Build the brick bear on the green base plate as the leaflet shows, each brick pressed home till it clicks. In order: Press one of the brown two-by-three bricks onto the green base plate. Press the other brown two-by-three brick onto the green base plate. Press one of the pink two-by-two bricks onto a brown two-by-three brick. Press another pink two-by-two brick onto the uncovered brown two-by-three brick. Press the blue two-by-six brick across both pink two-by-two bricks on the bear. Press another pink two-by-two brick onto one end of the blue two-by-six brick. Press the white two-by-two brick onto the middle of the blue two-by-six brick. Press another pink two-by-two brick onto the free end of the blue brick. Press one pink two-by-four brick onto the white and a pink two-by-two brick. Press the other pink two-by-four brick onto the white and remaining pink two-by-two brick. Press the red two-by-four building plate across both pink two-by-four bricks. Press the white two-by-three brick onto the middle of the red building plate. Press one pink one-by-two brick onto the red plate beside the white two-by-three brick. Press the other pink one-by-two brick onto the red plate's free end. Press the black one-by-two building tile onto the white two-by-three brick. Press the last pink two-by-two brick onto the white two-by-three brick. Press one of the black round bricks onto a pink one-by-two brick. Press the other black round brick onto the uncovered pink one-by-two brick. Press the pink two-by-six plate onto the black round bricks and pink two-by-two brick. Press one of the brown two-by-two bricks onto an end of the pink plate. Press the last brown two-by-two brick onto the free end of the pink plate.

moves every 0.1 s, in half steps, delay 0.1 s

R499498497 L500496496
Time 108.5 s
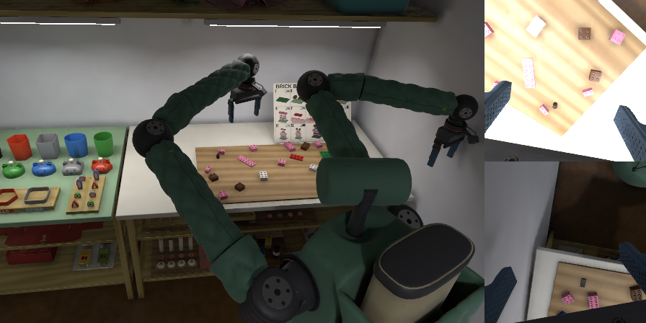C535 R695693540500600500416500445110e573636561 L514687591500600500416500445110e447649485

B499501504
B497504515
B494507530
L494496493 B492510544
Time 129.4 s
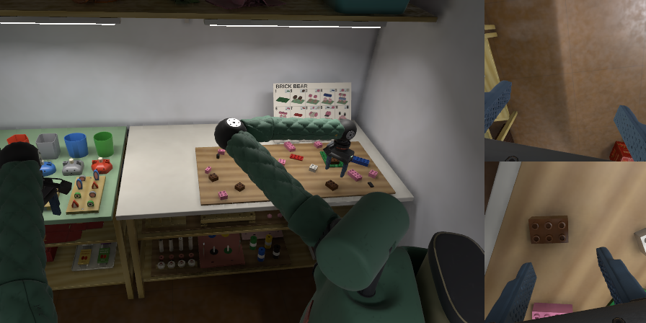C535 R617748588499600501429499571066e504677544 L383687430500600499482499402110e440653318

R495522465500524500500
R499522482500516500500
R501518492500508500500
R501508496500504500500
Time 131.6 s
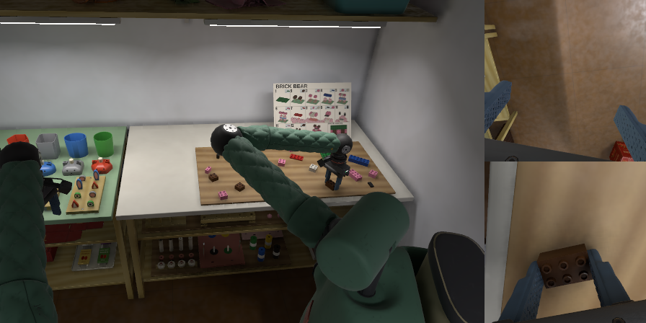C535 R616761582500600500442500581047e501682543 L383687430500600499482499402110e440653318

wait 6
R503498499
hold
hold
hold
R502482501500498500500
R503466503500492500500
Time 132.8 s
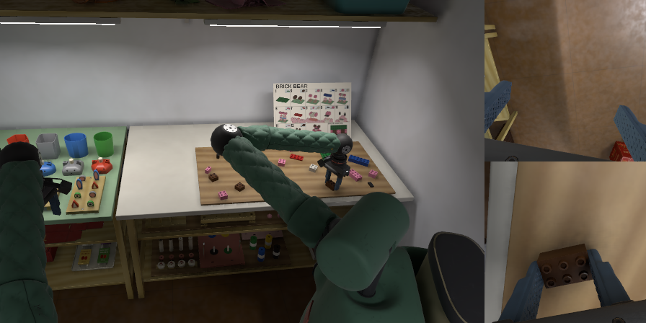C535 R616761582500600500442500581047e501682543 L383687430500600499482499402110e440653318

R503446514502482501500
R506438528501474503500
R509438547500466500500
R512450565500464500500
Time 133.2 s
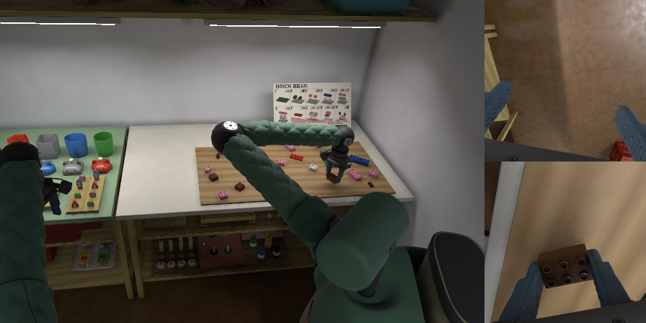C535 R616752586500600500432500574047e502678543 L383687430500600499482500402110e440653318

R514464577500464500500
R515476581500462500500
R513484585502462501500
R513492585502462501500
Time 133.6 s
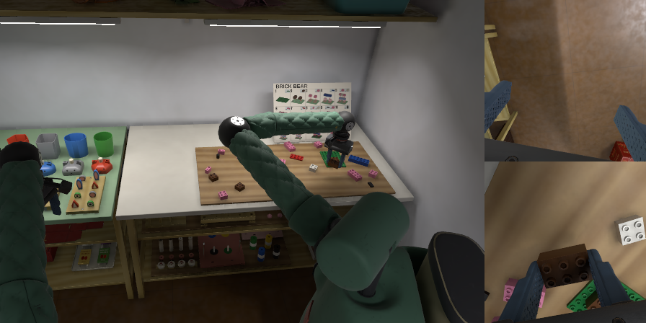C535 R619744602500600499415501553047e508676547 L383687430500600499482499402110e440653318

R514500583502464501500
R515504586502464501500
R516510584502464501500
R515518581503462499500
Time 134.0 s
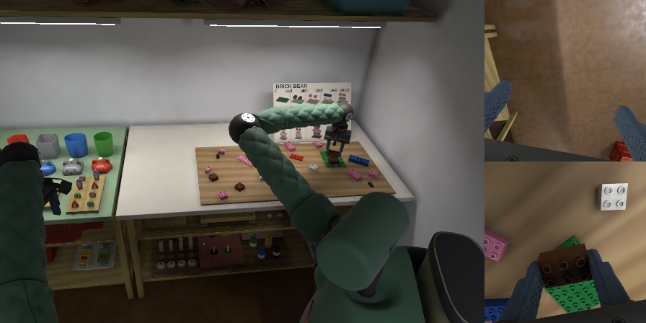C535 R621744621500600499404500527047e518676554 L383687430500600499482500402110e440653318

R512524578503464499500e542512525
R510530571502466501500
R511534554502470501500
R507536535502478501500
